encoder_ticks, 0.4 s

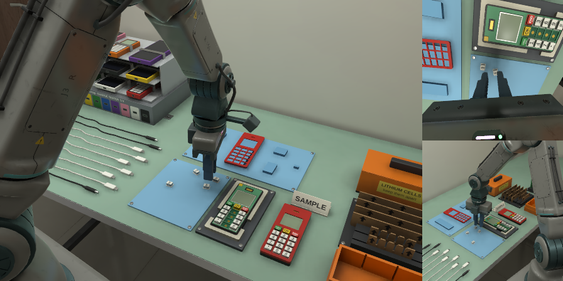R joints 30 29 28 118 -22 38 -99, 491 -52 49, -1 0 -100, -93 -36 1, 17. Torso joints 481. Base. Camera -50 -434 588, 67 47 -57, 58 -82 0
2390,2377,2367,3394,1803,2482,925,17,481,0,0,2048

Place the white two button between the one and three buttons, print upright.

2422,2431,2489,3368,1694,2516,573,17,481,0,0,2048
